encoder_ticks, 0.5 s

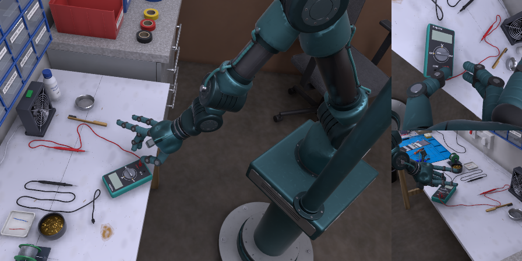R joints -58 29 133 5 -25 52, 350 470 858, 43 53 -73, 87 -5 48, 21, tips 0 -20 145, 35 102 130, 12 19 147, -12 18 147, -35 102 129. Camera -127 763 1654, 43 -46 -77, -64 -76 9
1391,2376,3560,2107,1767,2644,21,0,-20,145,35,102,130,12,19,147,-12,18,147,-35,102,129

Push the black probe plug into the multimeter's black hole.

1398,2355,3469,2001,1916,2459,20,0,-20,145,35,102,130,12,18,147,-12,18,147,-35,103,128
